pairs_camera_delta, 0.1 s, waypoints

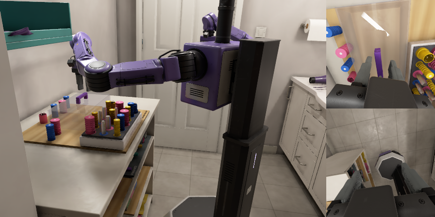R 269 -326 1507, -4 94 34, 99 9 -13, 94. L -371 -98 1148, -3 94 34, 91 16 -39, 41. Camera 1266, 4 -94 -34

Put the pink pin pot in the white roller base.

R: position x=+0 y=+0 z=+0 rotation rx=-0.1 ry=+0.4 rz=+0.1 | L: position x=-112 y=+31 z=-33 rotation rx=+0.4 ry=-10.8 rz=-3.5
